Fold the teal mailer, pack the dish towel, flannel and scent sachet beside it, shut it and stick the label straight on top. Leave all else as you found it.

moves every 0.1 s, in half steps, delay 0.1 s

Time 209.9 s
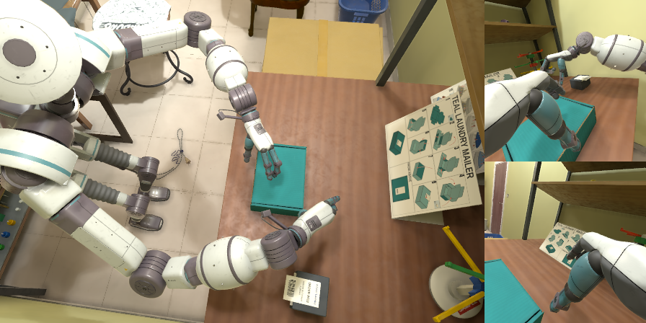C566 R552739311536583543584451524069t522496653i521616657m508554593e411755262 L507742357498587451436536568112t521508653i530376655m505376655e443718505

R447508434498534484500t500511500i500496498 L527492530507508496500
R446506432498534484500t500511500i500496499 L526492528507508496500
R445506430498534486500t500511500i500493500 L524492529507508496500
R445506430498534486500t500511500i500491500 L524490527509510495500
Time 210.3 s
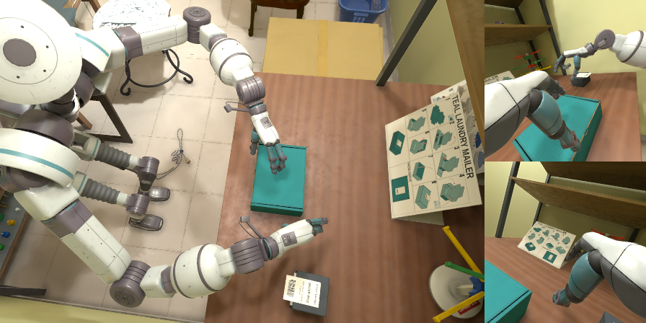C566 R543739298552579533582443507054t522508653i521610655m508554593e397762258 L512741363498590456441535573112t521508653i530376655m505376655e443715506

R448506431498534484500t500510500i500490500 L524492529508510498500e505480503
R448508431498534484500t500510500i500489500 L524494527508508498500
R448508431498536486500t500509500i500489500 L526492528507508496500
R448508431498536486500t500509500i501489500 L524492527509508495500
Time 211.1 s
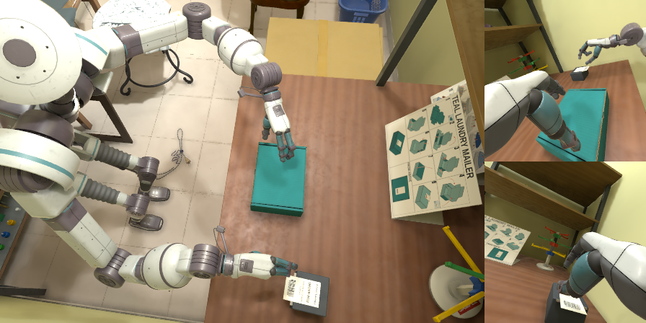C566 R522741268576565499562427472020t521530653i523587654m508554592e370785272 L522738375498594466452529583112t521508653i530376655m505376655e445709506

R462534436496534487500t500504499i500496499 L542506547514514492500
R481558455497524490500t501517497i502485497m500500497 L554520560516518491500e510490491
R501576475499512496500t500502500i500500501m500499500 L560534568518522491500e513492486
R514586490t500504500i500497500m500500499 L564542574520522490500
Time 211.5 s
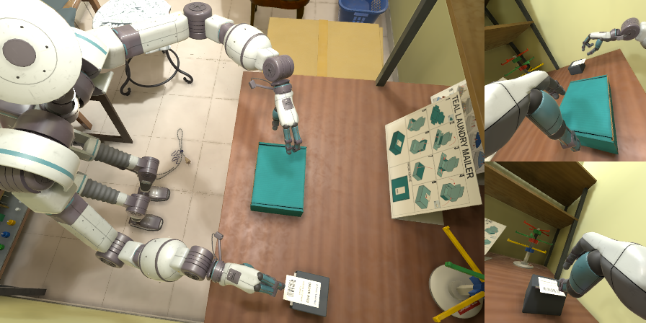C566 R516749256579559483550422463008t522538652i524578653m508555591e363794290 L531740386500597476464523590111t521508653i530376655m505376655e446708505

R517582495500502500500t500493502i499507502m500500502 L560540567520520488500
R510554499t500495501 L539526543514514492500
R504522499
hold
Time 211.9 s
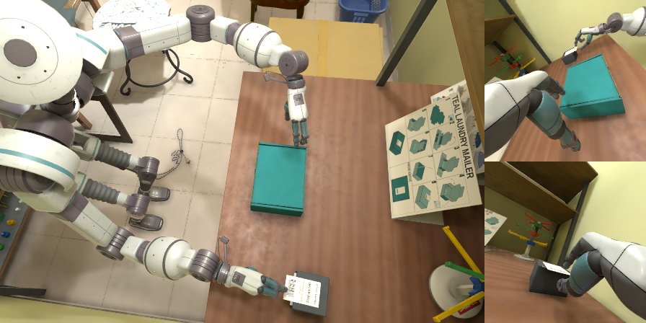C566 R519762255579558482550422463018t521531653i523585655m508554593e360797297 L541747398503599486477514596111t521508653i530376655m505376655e449708501

hold
hold
hold
R502500501 L502500499
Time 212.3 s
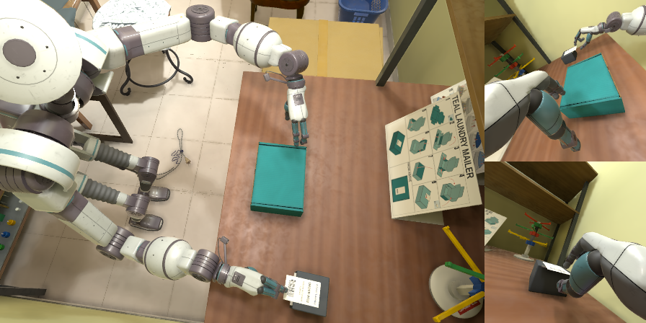C566 R519762255579559482550422463018t521531653i523585655m508554593e360797297 L541747398503599487476514596111t521508653i530376655m505376655e449708501

R502500501 L502500499
hold
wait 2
Lt506496501i500497499m500499500
Lt541472501i502483493m500489499
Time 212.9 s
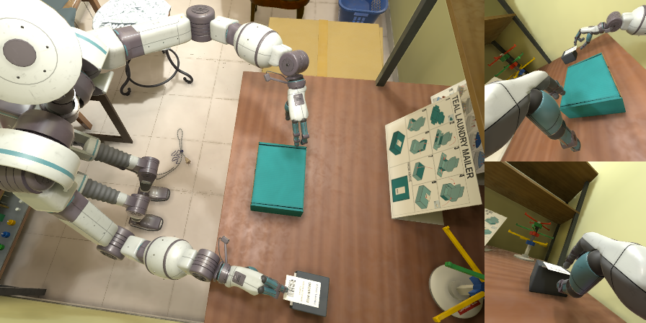C566 R519762255579559482550422463018t521531653i523585655m508554593e361797297 L541747398503599487476514596111t523507654i530375655m505376655e449708501

Lt569437485i504469485m501470495
Lt563408460i506460475m501452484
Lt518400443i505466474m501456479
Lt481425453m500468478
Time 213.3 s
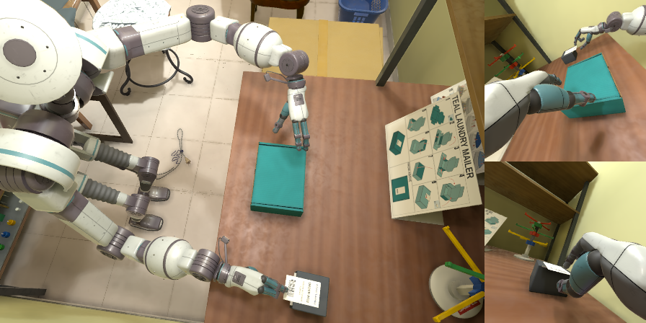C566 R519762255579559482550422463018t521531653i523585655m508554593e361797297 L541747398503599487476514596074t599430628i535337634m506334645e449708501

Lt478462476i502491490m500484486
Lt489490495i501499498m500495495
Lt498506509i502509509m500530521
Lt490514517i503519517m500599523
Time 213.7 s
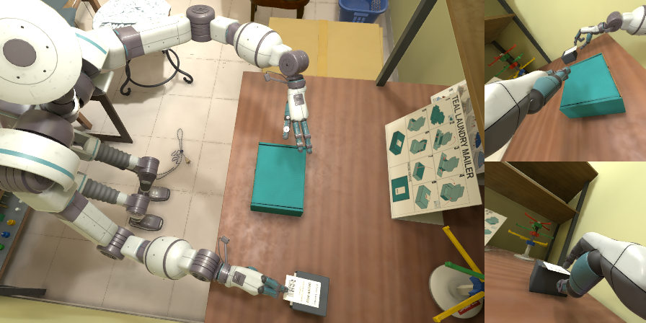C566 R519762255579559482550422463018t521531653i523585655m508554593e361797297 L541747398503599487476514596034t578378597i538327624m506320635e449708501

Lt479520519i502532523m501629474
Lt471520513i502525516m502594428
Lt477513507
Lt488507502i500509505
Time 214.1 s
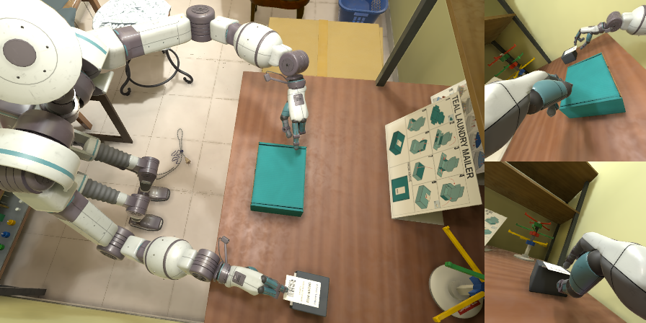C566 R519762255579559482550422463018t521531653i523585655m508554593e361797297 L541747398503599487476514596000t548400617i541358647m508450587e449708501

Lt495503501i499506503m500500493
Lt500503500
R510502497t500505500i500495500
R526502495t500507500i500493500 Lt500501499
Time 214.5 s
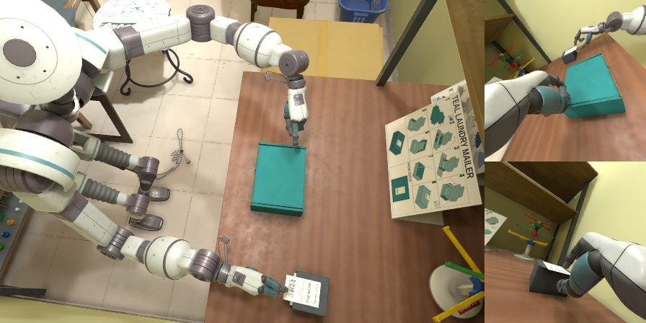C566 R519762255579559482550422462017t521532653i523584655m508554593e361797297 L541747398503599487476514596000t545404618i540364650m508450581e449708501

R537502492i501493500
R537500492t500505500i501493500
R527500493t500504500i501493500
Rt500504500i501493500
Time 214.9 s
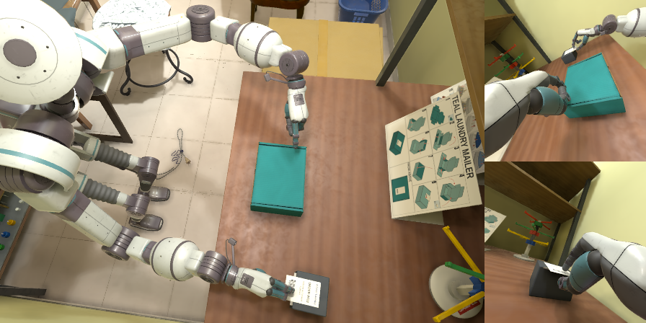C566 R526763254579559482550422462005t522539653i524575656m508554593e368795296 L541747398503599487476514596000t544404617i540364650m508450581e449708501

Rt500504500i501493500
Rt500505500i501493500
Rt499505500
Rt500501500
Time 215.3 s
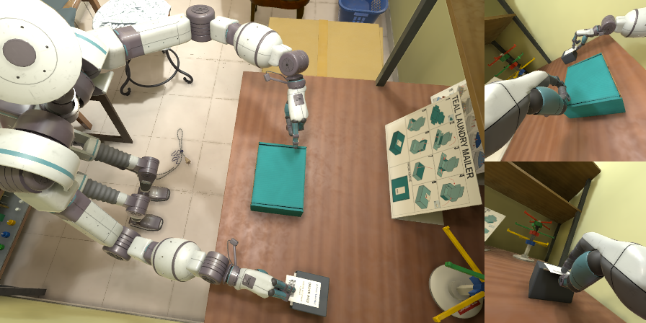C566 R527762253579559482550422463000t522543654i525569656m508554593e368795296 L541747398503599487476514596000t544404617i540364650m508450581e449708501

Rt500504498i501493497m500500499
Rt501507497i502489496m500499496
Rt501509497i502488496
Rm500500496
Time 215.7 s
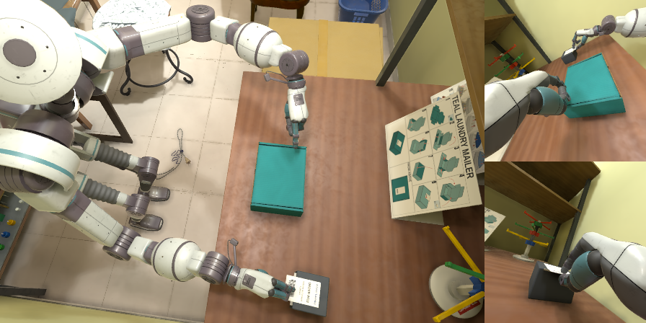C566 R527762253579558482549422463000t522546652i525568656m508554590e368795296 L541747398503599487476514596000t544404617i540364650m508450581e449708501

R501504502t500505499i501488496m500500496
R501498502m500500496
R502486499m500500496
R502474499m501500496
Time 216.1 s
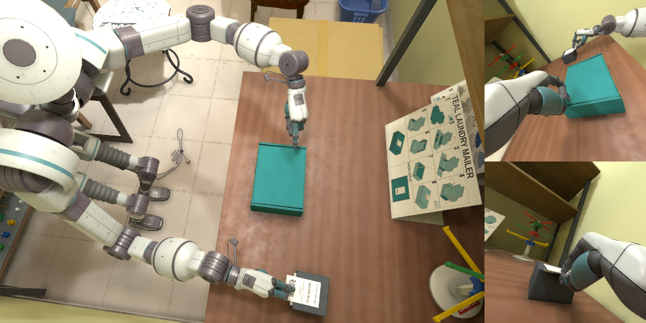C566 R527761253579558482549422463000t522547652i525566655m508554585e368795296 L541747398503599487476514596000t544404617i540364650m508450581e449708501

R502466499t501505499i502489497m501500496
R500458500t500506498m500500496
R502450499t501507498m500501497
R504442499t500505498i501494498
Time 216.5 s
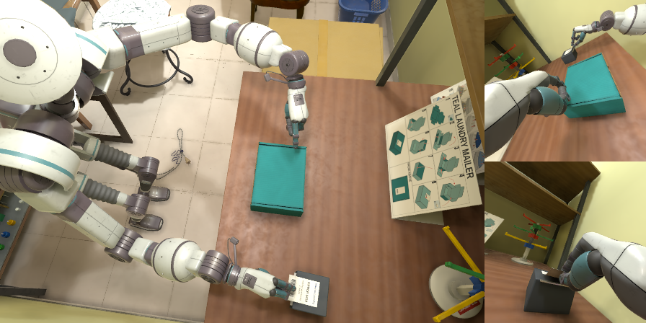C566 R527753253579559482550422462000t522547652i526563655m509554580e371793293 L541747398503599487476514596000t544404617i540364650m508450581e449708501

R506440498t500506498m500502499
R506438507
R505436519t501507498
R502446545499500498500
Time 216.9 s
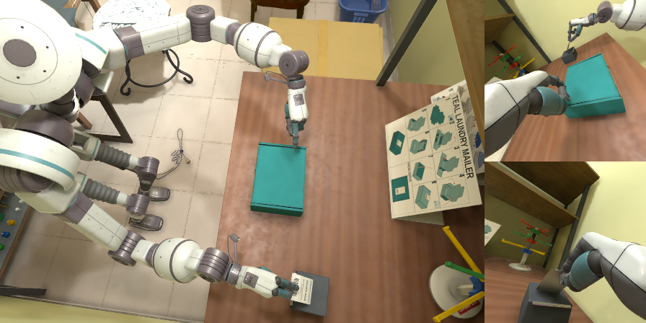C566 R529740255579559482550422462000t522546653i526562654m509556579e378791291 L541747397503599487476514596000t544404617i540364650m508450581e449708501

R497468580499498496500e507508531
R492488608499498496500e491514534
R490494615499498496500e482512517 L500500500
R490498615499496496500t501508498e482508509
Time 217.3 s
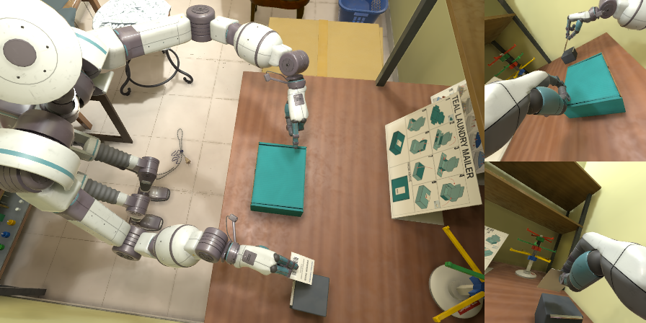C566 R527735274581557483548420463000t522546653i526562654m509556579e377793297 L541747398503599487476514596000t544404617i540364650m508450581e449708501

R491498612498496494500t501509498e485506506
R492496614501496496500e491506513
R491498617501496496500e497502505
R490496615499496496500e500498494
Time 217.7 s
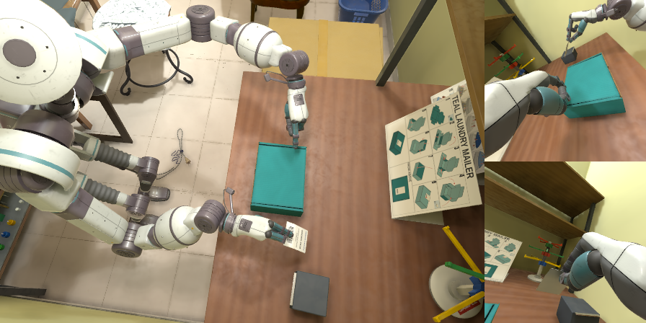C566 R525734298583554484546419465000t522547653i526562654m509556579e376794299 L541747397503599487476514596000t544404617i540364650m508450581e449708501

R491498612499496496500e506496492
R491496612501496496500e513496503
R492498614501496496500e519494503
R491498617499496496500e525492499
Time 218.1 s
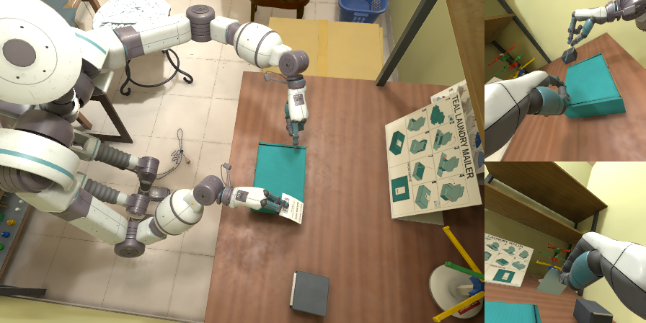C566 R523734322585551486544417466000t522547653i526562654m509556579e378793300 L541747397503599487476514596000t544404617i540364650m508450581e449708501

R492496614499496496500e532490502
R492500614499496496500e536488503
R492500614499496496500e544484500
R491524596e529488498
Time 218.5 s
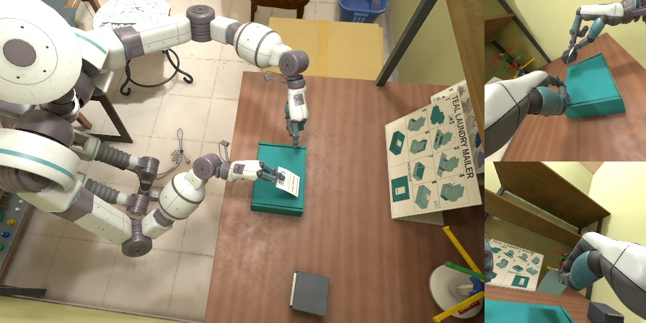C566 R521733345587548487542415468000t522547653i526562654m509556579e385791300 L541747397503599487476514596000t544404617i540364650m508450581e449708501

R495558564501498498500e495502504
R494574533e468514505
R489566513500498500500e461514500
R482550503e464512496
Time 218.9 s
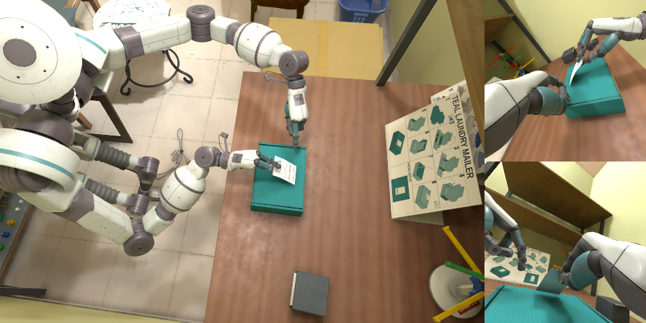C566 R520745355588547487541415468000t522547653i526562654m509556579e381792301 L541747397503599487476514596000t544404617i540364650m508450581e449708501

R482544501e465510495
R486534502e474508497
R494516502e489504499
R498506501
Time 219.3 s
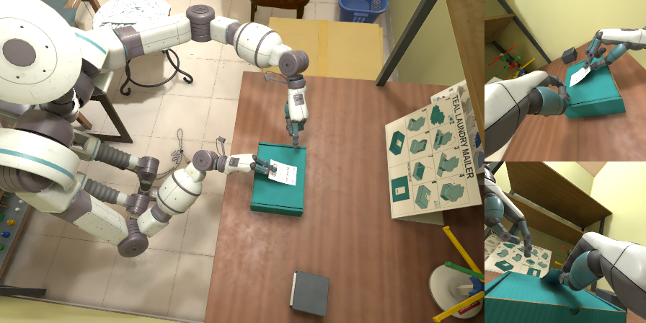C566 R517752355588547488541415468000t522547653i526562654m509556579e376794301 L541747397503599487476514596000t544404617i540364650m508450581e449708501

hold
hold
hold
hold
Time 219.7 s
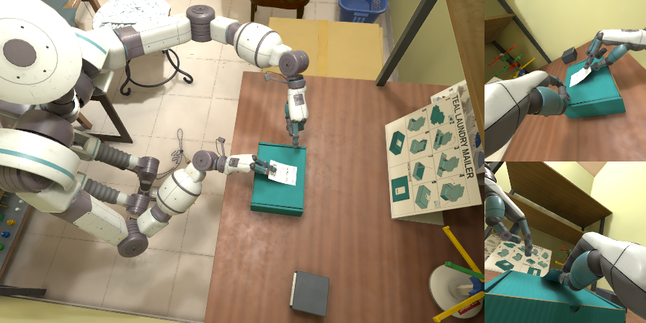C566 R517752355587547488541415468000t522547653i526562654m509556579e376794301 L541747397503599487476514596000t544404617i540364650m508450581e449708501

R499498498
hold
Rt502509497
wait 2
R498506501 L493512460
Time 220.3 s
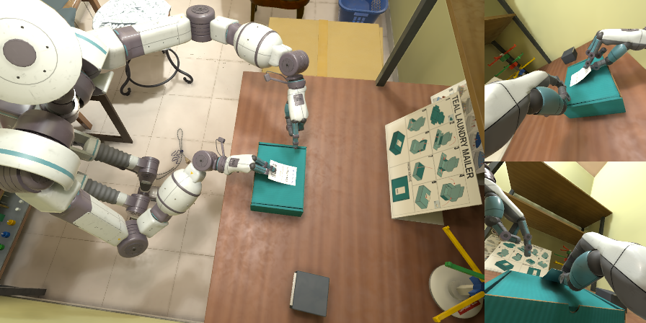C566 R517752355587547488541415468000t522547653i526562654m509556579e376794301 L541747397503599487476514596000t544404617i540364650m508450581e449708501

R494512500500498500500 L488524420e522508465
R493516496 L484532397e527512453
R494512493500496500500 L488528404e526512451
R496510499 L488534425e518518460
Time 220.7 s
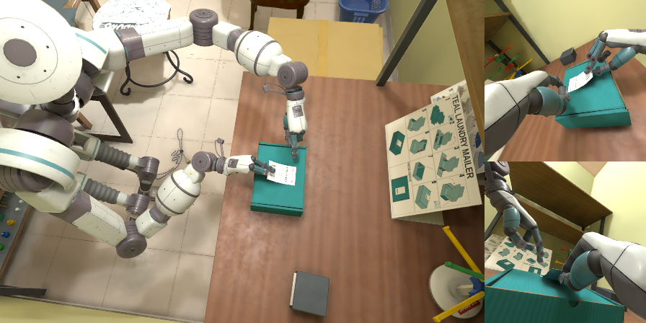C566 R516754354588547489542415469000t522547653i526562654m509556579e374794299 L539752382503599487476513596000t544404617i540364650m508450580e454710492

R496508501 L492540448e511518472
L495540474
L498536492
L500534500
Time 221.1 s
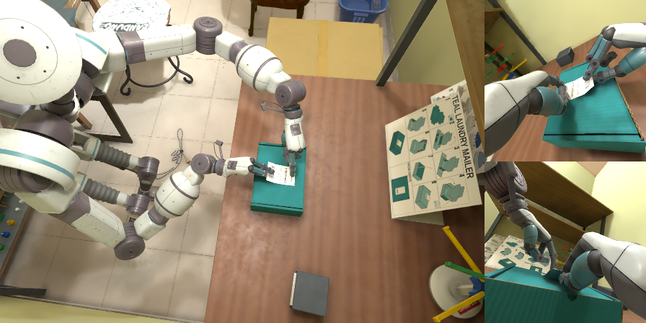C566 R515756354588547490542415469000t522547653i526562654m509556579e373795298 L538759373503599487476513596000t544404617i540364650m508450580e456714488

L500532500
L500528500
hold
L499522498i500503502
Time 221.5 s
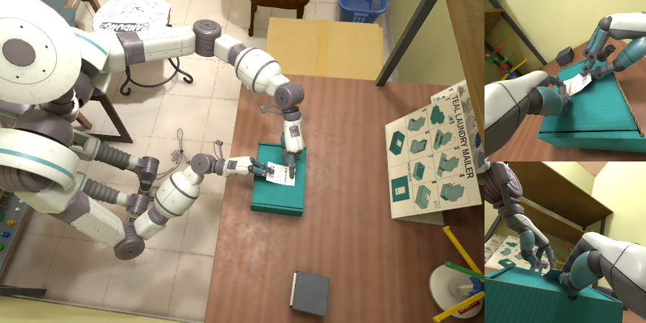C566 R515755354588547490542415469000t522547653i526562654m509556579e373794298 L538762373504599484476517596000t544404617i540361648m508450580e455717488

Li499504502
Rt502507498i500497499
Rt501502500i500499500 Li499505502
R501500498t500499500i500501500
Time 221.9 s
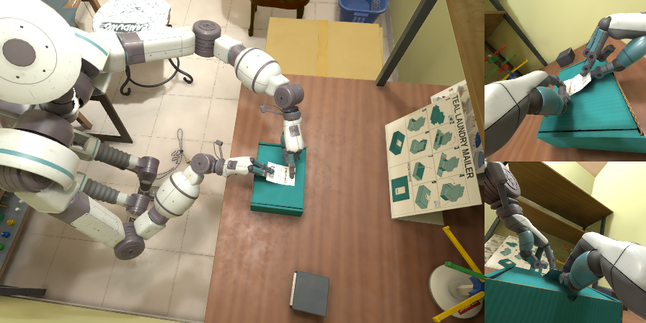C566 R515755354588547490542415469000t522547653i526563655m509556579e373795298 L538762373504598482476518595000t544404617i540362649m508450580e454717489

R501498498 Li500505502
R501498498t500499500 Li500506502
R501498498t500499500i500501501
R501498498t500497500i500503501 Li499506503
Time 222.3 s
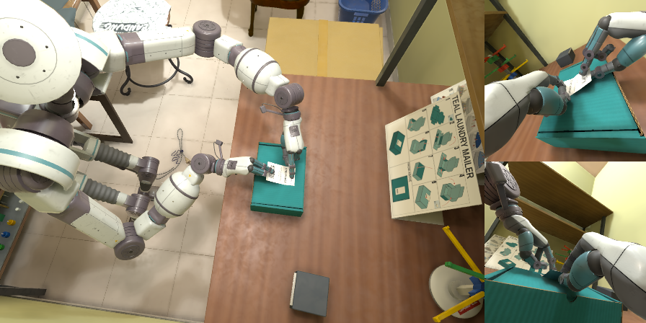C566 R515755354588547490542415469000t522545653i525564655m509556579e373794298 L538762373504598482476518595000t544404617i540362649m508450580e454717489

R501496496t499493500i499507501m500499504 Li499506503
Rt499488499i498513500m500498508
R499496498t498486499i497518501m500498509 Li499507503
R498496499t499489499i498514500m500500508
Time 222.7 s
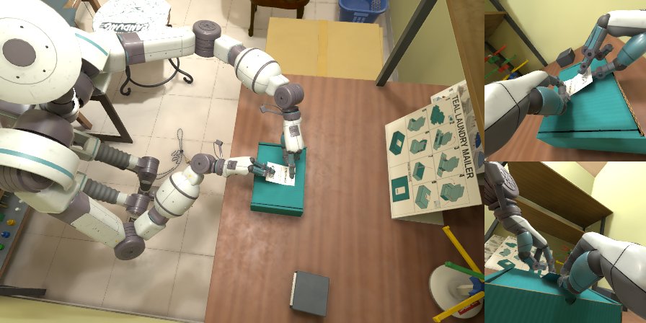C566 R515754354588547489542415469009t522534653i524572656m509554585e374794298 L538762373504598482476518595000t544404617i540363649m508450580e454717489

R490496501t499492499i500504499m500500503
R480500503i500499499m500500503 Li499506502
R474502505t498497500m500500503
R472502505e481502493 L502520499511498501500i496506502
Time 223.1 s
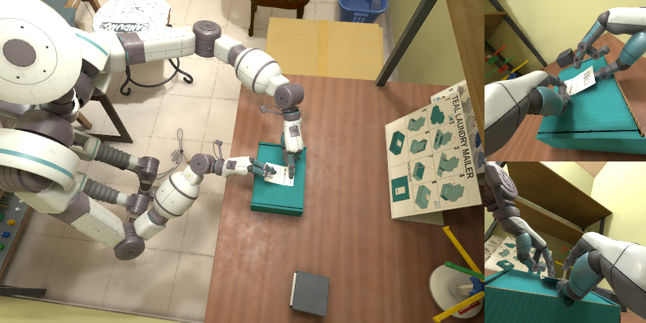C566 R514753354588546489541414469018t522529652i523580655m509554591e372795298 L537762372504598482477518596000t544404617i544363649m508450580e454717489

R472502505t498498501e483500492 Li495507503
R474502505 Li494508503
R490504501t499500501 Li494509503
R500504500 Li493509503
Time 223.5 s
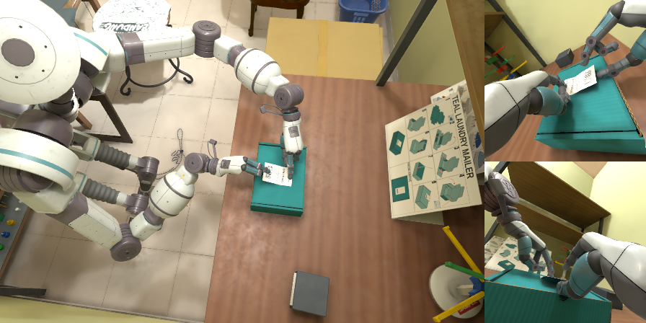C566 R508753355588547490542414469018t521528653i523580655m509554593e369795297 L537762372504598482477518596000t544404617i543362649m508450580e454717488

Rt500501500 Li493509503
Li492510504
Rt500501500
Rt501502500
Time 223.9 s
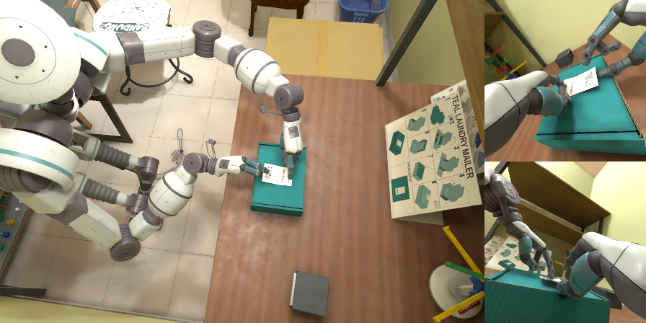C566 R508753354588547490542415469017t520529653i523580655m509554593e369795297 L537762372504598482478518596000t544404617i542362649m508450580e454717488

R506504500t501503500 Li493511504
R506506500t501504500 Li493511504
R506506500t500504500 Li492511504
Rt500503500
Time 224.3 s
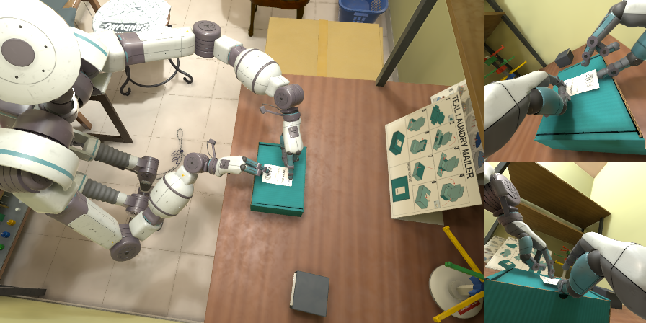C566 R508753355588547490542415469014t521533653i523580655m509554593e369795297 L537762372504598482478518596000t544404617i541363649m508450580e454717488

Rt500503500 Li493512504
Li493512504
R502502499
R494502502 Li493512504
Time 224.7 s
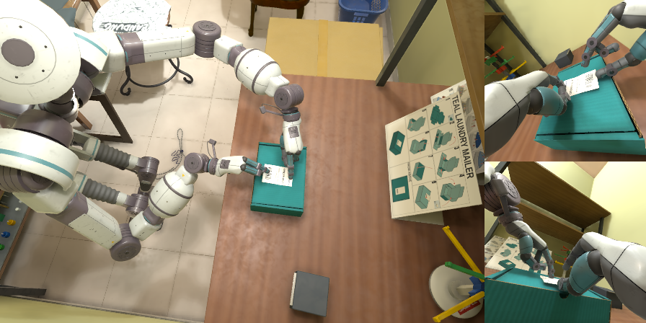C566 R508754355588547490542415469011t522536653i523580655m509554593e369795297 L537762372504598482478518596000t544404617i540363649m508450580e455717488

R488504501 Li493513504
hold
R500504500
hold
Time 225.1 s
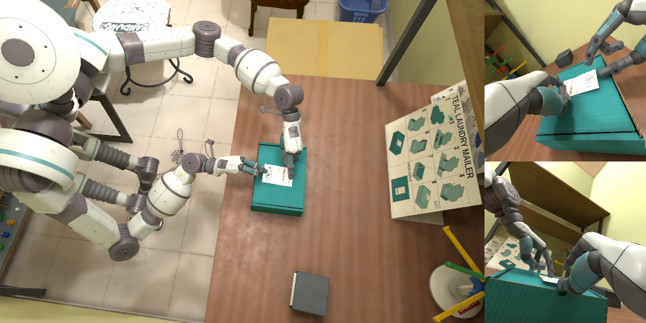C566 R506753355588547490542415469010t522536653i523580655m509554593e368795297 L537762372504598482478518596000t544404617i540363649m508450580e455717488

Li494513504
R503502495
R502500470502502506500
R500498448501502510500e497490466
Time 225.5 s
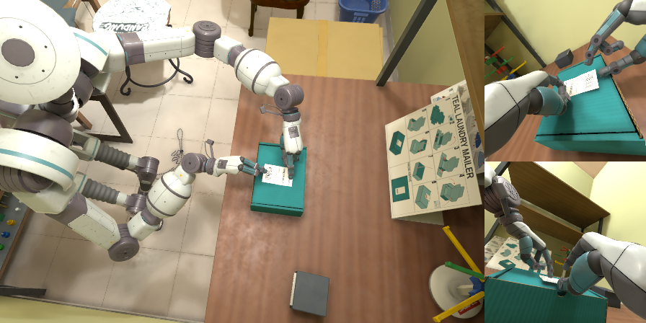C566 R506753353587548489543415469010t522536653i523580655m509554593e367795296 L537762372504598482478518596000t544404617i540363649m508450580e455717488

R499502444501502510500e495490460 L505518505
R500512456502502508500e492492469 L505514503i494513505
R502524477e488498487 L504510501
R502528493501502502500e488500495 L499508502
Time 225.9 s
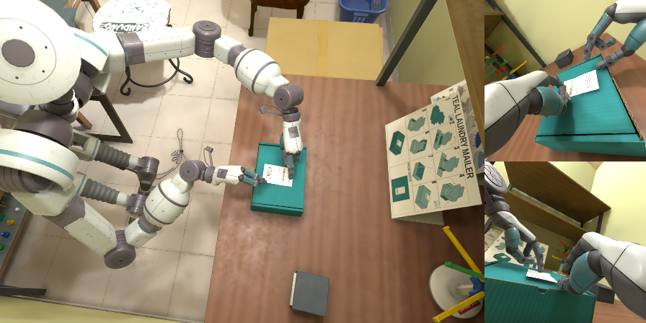C566 R506755344584552489547418467009t522537653i523580655m509554593e365794290 L537761371504598483478518596000t544404617i539365651m508450580e455717488

R502522499e492502502 L483510505i496511503
L468512511i497511503
Rt497491502 L456514512i498511503
R506512500498500501500t496490502 L449514512i503510503
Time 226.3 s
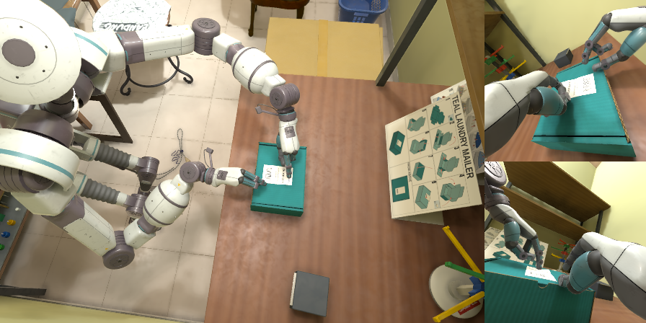C566 R505756344584553489547418467003t524544652i523580655m509554593e365794290 L531761373504599484475516596000t544404617i532366651m508450580e452716492

Rt496488502 L447514512i505510503e484492531
Rt496487502 L449514510i507510502e485490529
Rt496486503 L449514510i507509502
Rt496485503 L449514510i506507502
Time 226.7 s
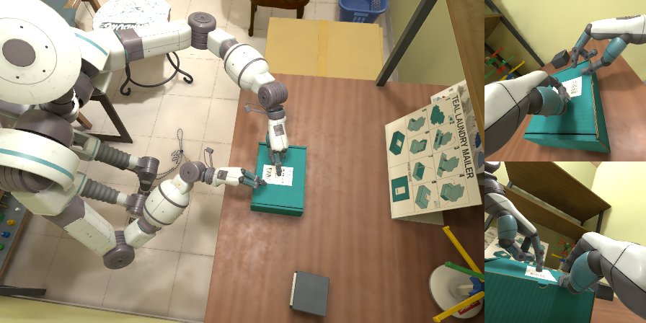C566 R505756344584553489547418467004t523543652i523580655m509554593e365794290 L523761374505599484475517595000t544404617i534367651m508450580e449715498

Rt496484503 L449514512i504507502
Rt495483502 L453514509i505506502
Rt495483502 L470512504i505506502
Rt495482502 Li506506502
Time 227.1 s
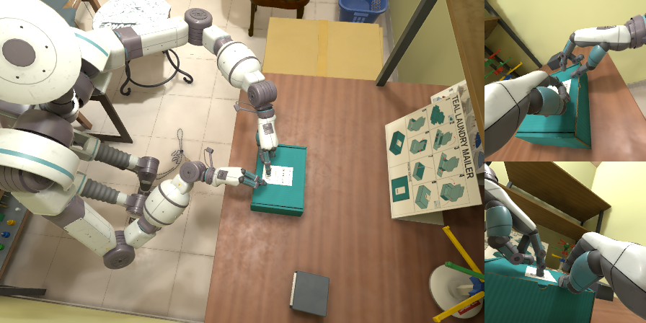C566 R505756344584553489547418467005t522541653i523580655m509554593e365794290 L514762376505599484474516595000t544404617i537366650m508450580e445715504

Rt495481502 L496512499i506506502
Li506505502
R504510499t495480502 L496506499i506505501
R504490499t495479501 L496486499i506505501
R503466497 L500464500e510474497
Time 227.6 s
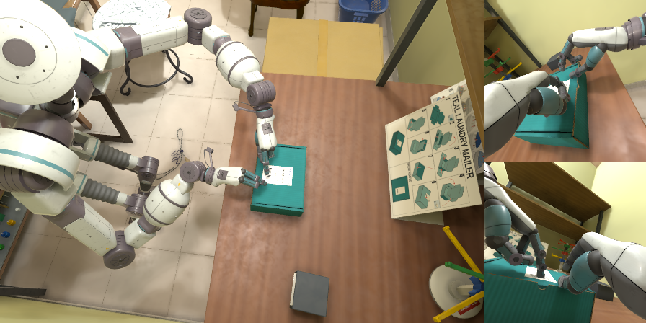C566 R506755344584553489547418467008t522539653i523580655m509554593e366794290 L513761376504599485474516595000t544404617i542367650m508450580e445715504

R496442487t495483501 L514446506504500501500i501501500e512466499
R492426469t498495501 L527440515502496499500i497495499e510468499
R488422456t503511500 L539442522502492499500i496494499e508474500
R488420447t504515499 L549444526500490500500i497496499e506474500
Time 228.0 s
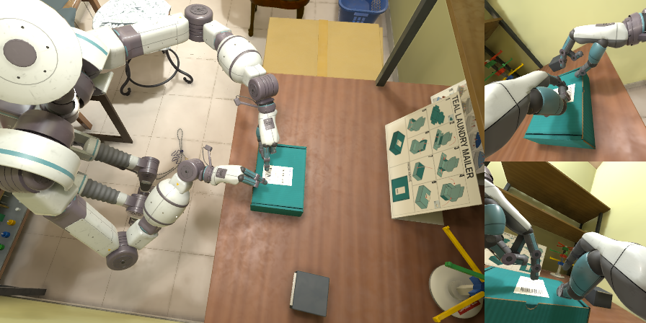C566 R505745340584553488547418467026t517520654i523580655m509554593e369792288 L516753378504599486474514595000t544404617i543368651m508450580e446710504

R487422444t503513499 L551448527501490502500e508474498
R488430447 L547452527500490500500
R493456467 L529470515
L510490506
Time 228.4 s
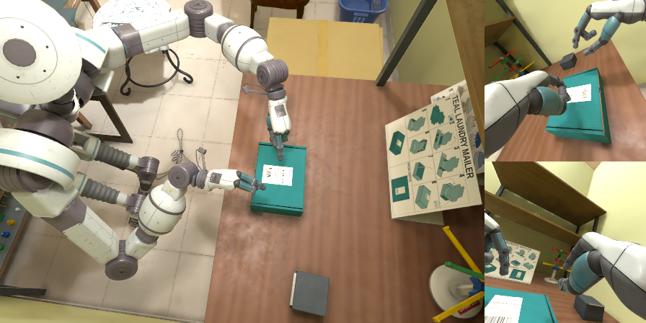C566 R503728328584553488547418467011t521536654i523580655m509554593e374786277 L526740384505599486466514593000t544404617i541364650m508450580e448704504

hold
hold
R500500500
L500500500
